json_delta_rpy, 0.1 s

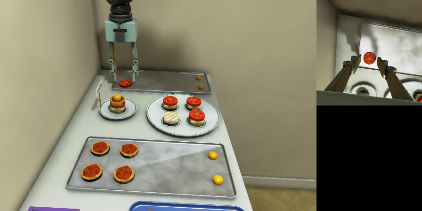R 794 -602 50, -1 1 -100, -100 -2 1, 67. Camera 621 340 521, 2 -83 -55, -100 -4 3

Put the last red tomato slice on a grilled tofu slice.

{}
